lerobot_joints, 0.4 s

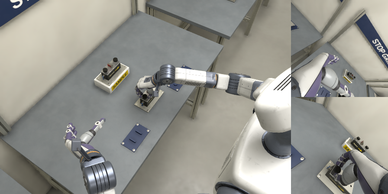R joints 30 36 -36 94 33 -65 21, 603 -227 83, -1 -1 -100, 98 21 -1, 26, tips 14 26 124, 24 67 125, 6 67 125, -10 41 60, -22 40 54. L joints 35 41 -7 127 54 -78 114, 554 181 443, 40 -88 -25, -79 -47 39, 96, tips 15 12 123, 21 -106 124, 4 -106 125, -13 -107 122, -28 -104 102. Torso joints 835. Camera 168 422 1175, 32 -48 -82, -84 -55 0
{"right_j1.pos": 30.3, "right_j2.pos": 35.8, "right_j3.pos": -35.7, "right_j4.pos": 94.2, "right_j5.pos": 32.5, "right_j6.pos": -65.4, "right_j7.pos": 21.2, "right_grip.pos": 28, "right_thumb_x.pos": 14.4, "right_thumb_y.pos": 25.9, "right_thumb_z.pos": 124.1, "right_index_x.pos": 23.7, "right_index_y.pos": 67.4, "right_index_z.pos": 125.1, "right_middle_x.pos": 6.0, "right_middle_y.pos": 67.2, "right_middle_z.pos": 124.5, "right_ring_x.pos": -9.8, "right_ring_y.pos": 40.9, "right_ring_z.pos": 59.6, "right_little_x.pos": -21.6, "right_little_y.pos": 40.0, "right_little_z.pos": 54.2, "left_j1.pos": 34.9, "left_j2.pos": 41.2, "left_j3.pos": -7.1, "left_j4.pos": 127.3, "left_j5.pos": 54.2, "left_j6.pos": -78.3, "left_j7.pos": 113.5, "left_grip.pos": 100, "left_thumb_x.pos": 15.0, "left_thumb_y.pos": 12.0, "left_thumb_z.pos": 123.1, "left_index_x.pos": 21.1, "left_index_y.pos": -105.6, "left_index_z.pos": 124.2, "left_middle_x.pos": 4.0, "left_middle_y.pos": -106.2, "left_middle_z.pos": 125.3, "left_ring_x.pos": -12.6, "left_ring_y.pos": -106.9, "left_ring_z.pos": 121.5, "left_little_x.pos": -28.2, "left_little_y.pos": -104.4, "left_little_z.pos": 102.2, "t1.pos": 834.6}

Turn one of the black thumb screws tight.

{"right_j1.pos": 42.9, "right_j2.pos": 41.0, "right_j3.pos": -46.6, "right_j4.pos": 77.9, "right_j5.pos": 78.7, "right_j6.pos": -60.2, "right_j7.pos": -40.7, "right_grip.pos": 29, "right_thumb_x.pos": 14.5, "right_thumb_y.pos": 25.6, "right_thumb_z.pos": 124.0, "right_index_x.pos": 23.9, "right_index_y.pos": 67.6, "right_index_z.pos": 125.2, "right_middle_x.pos": 6.0, "right_middle_y.pos": 68.3, "right_middle_z.pos": 124.5, "right_ring_x.pos": -9.8, "right_ring_y.pos": 41.3, "right_ring_z.pos": 62.6, "right_little_x.pos": -21.6, "right_little_y.pos": 39.0, "right_little_z.pos": 58.2, "left_j1.pos": 34.9, "left_j2.pos": 41.2, "left_j3.pos": -7.1, "left_j4.pos": 127.3, "left_j5.pos": 54.2, "left_j6.pos": -78.3, "left_j7.pos": 113.5, "left_grip.pos": 100, "left_thumb_x.pos": 15.0, "left_thumb_y.pos": 12.0, "left_thumb_z.pos": 123.1, "left_index_x.pos": 21.1, "left_index_y.pos": -105.6, "left_index_z.pos": 124.2, "left_middle_x.pos": 4.0, "left_middle_y.pos": -106.2, "left_middle_z.pos": 125.3, "left_ring_x.pos": -12.6, "left_ring_y.pos": -106.9, "left_ring_z.pos": 121.5, "left_little_x.pos": -28.2, "left_little_y.pos": -104.4, "left_little_z.pos": 102.2, "t1.pos": 834.4}
